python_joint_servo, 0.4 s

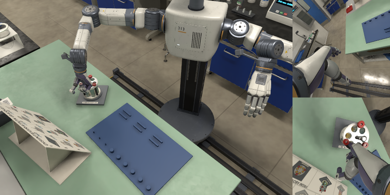R joints 103 77 -107 99 86 -75 -147, 540 -482 112, 74 -13 -66, -65 12 -75, 58, tips 15 17 107, 25 138 104, 5 41 64, -10 38 59, -21 38 54. L joints 61 78 -33 129 76 -91 44, 447 330 258, 0 0 -100, -100 0 0, 96, tips 15 12 123, 21 -105 124, 4 -107 125, -13 -106 122, -28 -105 102. Torso joints 632. Base. Camera 1176 218 1008, -61 -29 -74, -37 93 -6
right.servo_j([1.792, 1.352, -1.869, 1.736, 1.494, -1.303, -2.569])
right.gripper.move(0.058)
right.move_thumb(0.015, 0.017, 0.107)
right.move_index(0.025, 0.138, 0.104)
right.move_middle(0.005, 0.041, 0.064)
right.move_ring(-0.010, 0.038, 0.059)
right.move_little(-0.021, 0.038, 0.054)
left.servo_j([1.069, 1.359, -0.571, 2.248, 1.333, -1.586, 0.776])
left.gripper.move(0.096)
left.move_thumb(0.015, 0.012, 0.123)
left.move_index(0.021, -0.105, 0.124)
left.move_middle(0.004, -0.107, 0.125)
left.move_ring(-0.013, -0.106, 0.122)
left.move_little(-0.028, -0.105, 0.102)
torso.move(0.632)
base.move(0.000, 0.000, 0.000)

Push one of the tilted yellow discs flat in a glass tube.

right.servo_j([1.796, 1.352, -1.864, 1.735, 1.495, -1.308, -2.571])
right.gripper.move(0.057)
right.move_thumb(0.015, 0.016, 0.107)
right.move_index(0.025, 0.137, 0.105)
left.servo_j([1.068, 1.359, -0.571, 2.247, 1.333, -1.585, 0.775])
left.move_ring(-0.013, -0.106, 0.121)
